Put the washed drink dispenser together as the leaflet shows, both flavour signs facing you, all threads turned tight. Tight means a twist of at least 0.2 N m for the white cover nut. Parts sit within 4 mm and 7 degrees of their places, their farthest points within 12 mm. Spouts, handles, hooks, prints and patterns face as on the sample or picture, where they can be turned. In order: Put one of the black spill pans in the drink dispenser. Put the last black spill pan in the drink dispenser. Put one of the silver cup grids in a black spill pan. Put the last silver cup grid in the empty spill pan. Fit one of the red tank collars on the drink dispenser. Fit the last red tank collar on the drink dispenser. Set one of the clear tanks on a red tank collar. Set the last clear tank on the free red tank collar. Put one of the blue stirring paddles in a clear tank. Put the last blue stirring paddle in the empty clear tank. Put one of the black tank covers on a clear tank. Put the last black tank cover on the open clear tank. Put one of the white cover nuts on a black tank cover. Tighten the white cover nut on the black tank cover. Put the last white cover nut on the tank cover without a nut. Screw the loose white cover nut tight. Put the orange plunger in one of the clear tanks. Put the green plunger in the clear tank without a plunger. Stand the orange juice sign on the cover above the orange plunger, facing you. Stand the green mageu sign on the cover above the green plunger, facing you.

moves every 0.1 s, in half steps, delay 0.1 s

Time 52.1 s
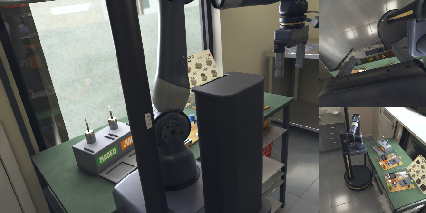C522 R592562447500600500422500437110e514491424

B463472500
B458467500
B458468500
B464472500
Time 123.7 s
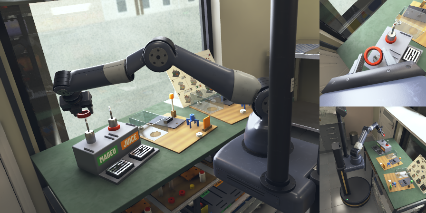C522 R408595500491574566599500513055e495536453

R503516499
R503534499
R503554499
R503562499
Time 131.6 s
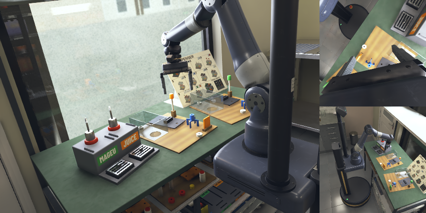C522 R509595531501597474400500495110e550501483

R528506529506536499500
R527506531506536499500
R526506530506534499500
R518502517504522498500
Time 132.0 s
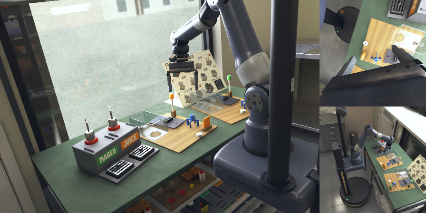C522 R515597538494598480403500526110e554501485

R507500505
hold
hold
R513502513503516499500
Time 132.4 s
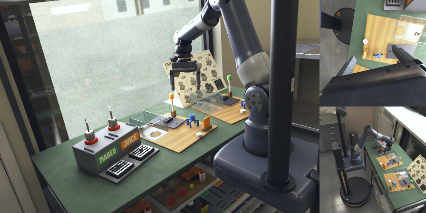C522 R517597540494598481405500532110e554501485

R522506527506532499500
R528506534504538498500
R525506534504538498500
R526506537505538496500
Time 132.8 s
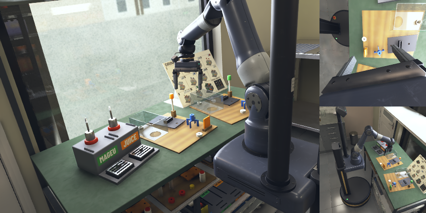C522 R521598545491599486415500553110e557501487

R527506535505538496500
R527506535505538496500
R524506536505538496500
R523508537505538496500
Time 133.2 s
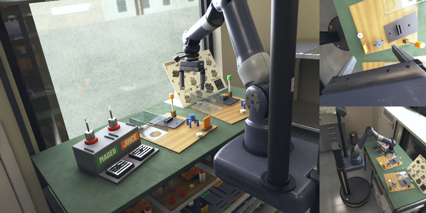C522 R527600554491599492433500575110e558502490

R523508537503538495500
R524506539503538495500
R523506537503538495500
R523504537503536495500
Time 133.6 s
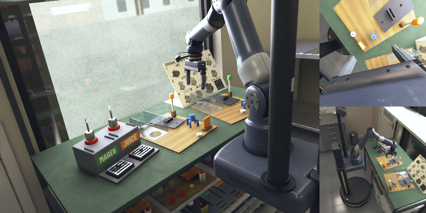C522 R531602562493600497458500591110e559505494

R524506539502538494500
R524506539502538494500
R523506537502538494500
R524506536502538494500
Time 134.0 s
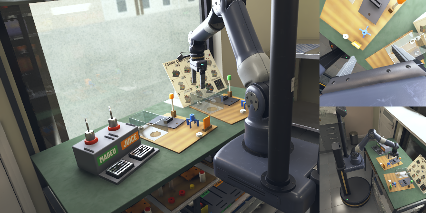C522 R536603570496600499485500599110e559508499

R524508536502538494500
R524506536499538494500
R522506535499536494500
R523508537499536494500
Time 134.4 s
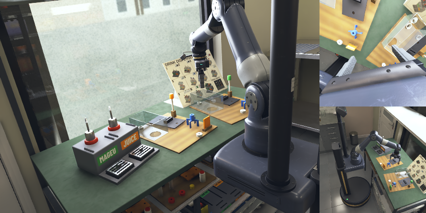C522 R541605579501600499514501599110e560513505

R524508536499538494500
R524510536499538494500
R522510535499538494500
R522512535499538494500
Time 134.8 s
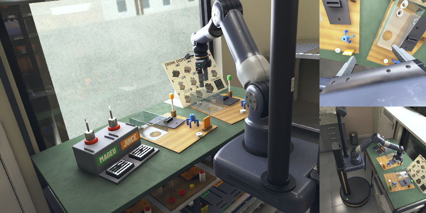C522 R546607587504600497541501591110e560520512

R522512535499536494500
R522514535498538496500
R523518533496538495500
R523524533496538495500
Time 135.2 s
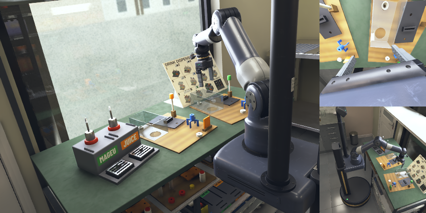C522 R551610595507600494566500575110e561530520

R521530534498536496500
R518542530497532498500
R516550523497526498500
R511546512498516499500
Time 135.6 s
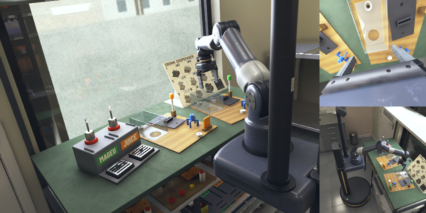C522 R555616601507599489581500558110e562540526

R503532502
R501518498
R499508497
R501504498
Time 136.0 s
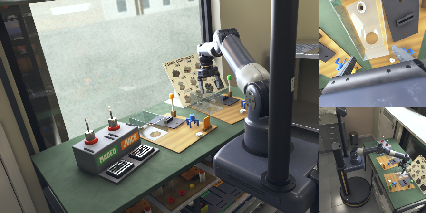C522 R556624603507599488585500552110e563546529

hold
hold
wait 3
R498496496
hold
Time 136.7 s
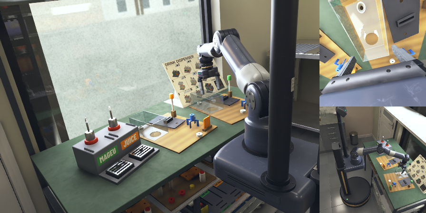C522 R556625603507599488585500552110e563546529

hold
hold
R502512497
R502528497
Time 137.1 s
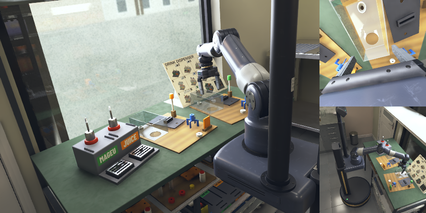C522 R556626603507599488585500552110e563546529

R501540498
R501544498501500498500
R501542498
R501536498
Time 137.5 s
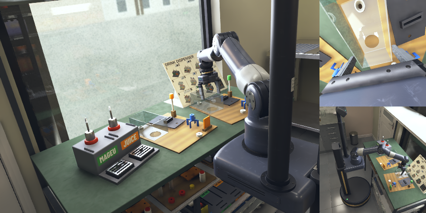C522 R556634603508599488585500552110e562549530

R501522498
R501510498
R499504497
hold
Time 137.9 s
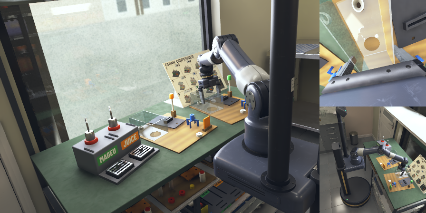C522 R556639603508599488585499552110e562552531

hold
R501498498500500500460
R501498498500500500460
R501498498500500500460
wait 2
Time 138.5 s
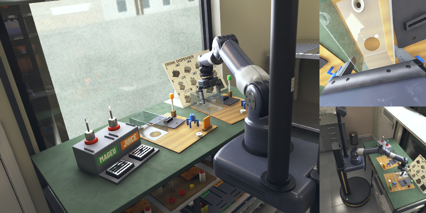C522 R556639603508599488585500552110e562553531

hold
R499498497500500500460
R499498497500500500490
R499498497500500500490
R501498498500500500490
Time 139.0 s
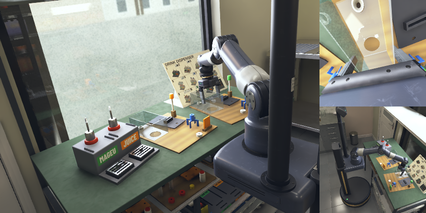C522 R556639603508599488585500552103e562553531

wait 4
R499480497
R497458493500498500500
R490440479502486501500
R480434462502474501500
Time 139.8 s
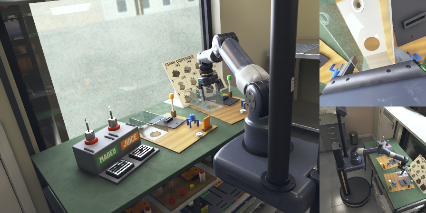C522 R555632601508599488583500556103e562546529

R475440451502466501500
R473452447500464500500
R472462445500462500500
R471466446500462500500
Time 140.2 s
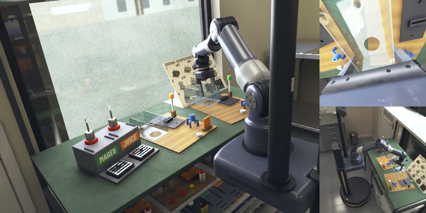C522 R550622592511599491568499574103e559534522

R471468446500464500500
R470470445499464502500
R471472444499462502500
R471474446500462500500
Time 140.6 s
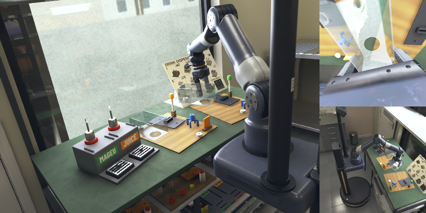C522 R543616580513599494544500590103e556522513

R471474446500462500500
R471476446500464500500
R471476446499464502500
R470474448499464502500
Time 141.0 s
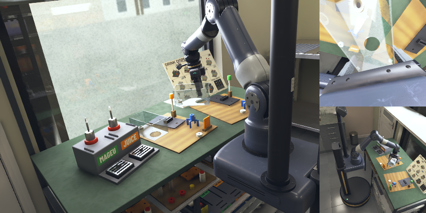C522 R536611567514599498513500599103e553511501

R468474451502462501500
R467476453502462501500
R466476455499462502500
R465476456499464502500
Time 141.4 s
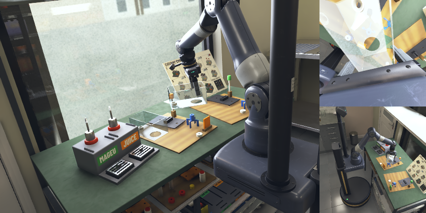C522 R529607558514599502488499599103e552506493

R463476458500464500500
R463476458500464500500
R459474460499462502500
R458474462499464502500
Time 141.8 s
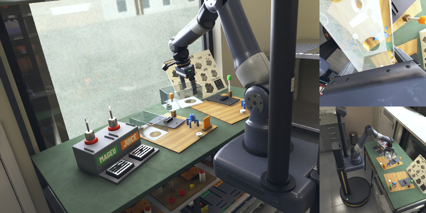C522 R521602549513599506461499592103e551502485

R457476463500462500500
R458478466500462500500
R454476468499462502500
R453474470499464502500
